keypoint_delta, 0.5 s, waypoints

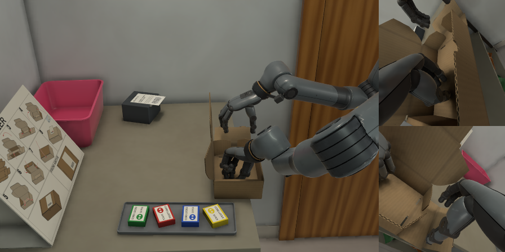R 138 716 1226, -11 99 -1, -99 -11 1, 71, tips 17 -6 123, 27 82 125, 6 82 124, -16 82 121. L 111 776 1032, -30 95 -8, 41 6 -91, 20, tips 17 -28 124, 25 -66 125, 6 -64 125, -13 -40 67. Base. Camera 1577, -1 50 87, 100 3 0

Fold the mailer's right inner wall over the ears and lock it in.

R477535468496494493540509513t499518500i500496500m500496500r500496500 L499516497509501483497501510t501509501i501489502m500500500r500500500 B500500500
